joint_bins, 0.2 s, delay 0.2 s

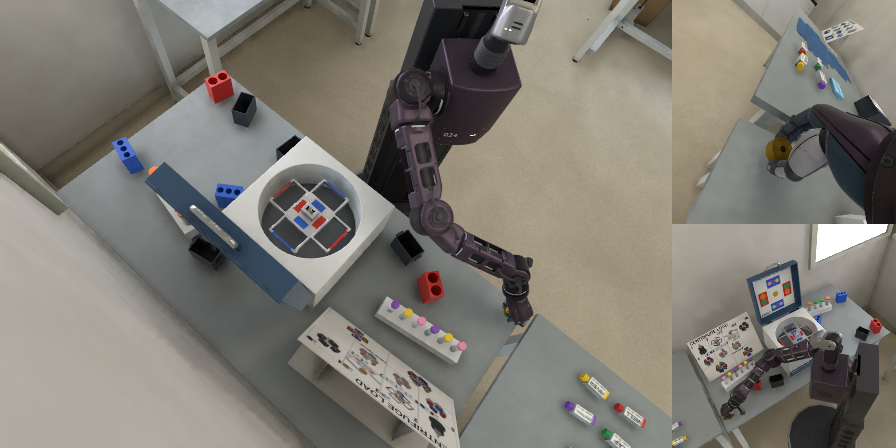R joints 67 -4 -94 61 43 -50 49, 553 170 786, 0 0 -100, 86 51 0, 26, tips 12 19 104, 20 57 105, 5 57 105, -8 33 50, -18 33 45. Torso joints 638. Base. Camera 734 -459 1932, -38 11 -92, 6 99 10

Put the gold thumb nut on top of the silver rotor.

129 129 128 131 129 127 128 33 128 128 128 128 128 128 128 128 128 128 128 128 128 128 128 128 128 128 128
